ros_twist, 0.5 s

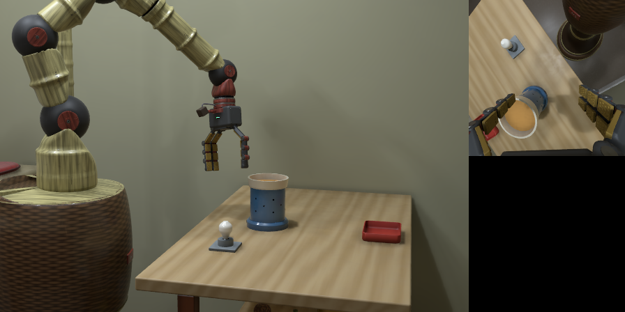R 454 147 1039, 8 -21 -98, -71 67 -20, 132. Camera 635 -1709 1404, -9 98 -17, 100 9 0

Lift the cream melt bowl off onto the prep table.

twist: {linear: {x: 0.093, y: -0.011, z: 0.040}, angular: {x: 0.38, y: -0.24, z: -0.53}}
gripper: {position: 0.132}
